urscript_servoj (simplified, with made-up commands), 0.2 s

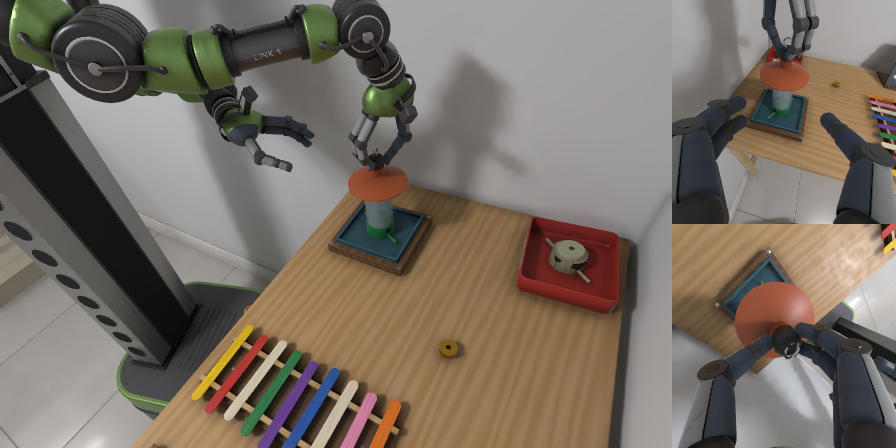R joints -24 45 47 6 -67 165, 678 48 206, -19 -14 -97, -77 -59 24, 22, tips 0 -19 144, 12 20 146, -12 20 146. L joints -15 -21 111 59 -37 41, 511 64 207, 91 -10 -41, -11 -99 1, 82, tips 0 50 145, 12 -49 147, -12 -49 146. Torso joints 758. Base. Camera 789 -534 606, -25 69 -68, 97 23 -13
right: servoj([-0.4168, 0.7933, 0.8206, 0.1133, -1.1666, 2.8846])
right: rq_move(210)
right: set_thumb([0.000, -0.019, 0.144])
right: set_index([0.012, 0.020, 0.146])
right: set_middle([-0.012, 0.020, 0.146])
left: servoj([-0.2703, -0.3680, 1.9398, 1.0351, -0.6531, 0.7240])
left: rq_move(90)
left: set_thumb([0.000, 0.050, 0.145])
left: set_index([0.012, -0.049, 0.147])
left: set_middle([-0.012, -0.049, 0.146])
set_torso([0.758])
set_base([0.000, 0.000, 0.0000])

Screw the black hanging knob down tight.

right: servoj([-0.4120, 0.7990, 0.8124, 0.2157, -1.2038, 2.6378])
right: rq_move(209)
right: set_thumb([0.000, -0.020, 0.144])
right: set_index([0.012, 0.021, 0.146])
right: set_middle([-0.012, 0.022, 0.146])
set_base([0.000, 0.000, 0.0001])
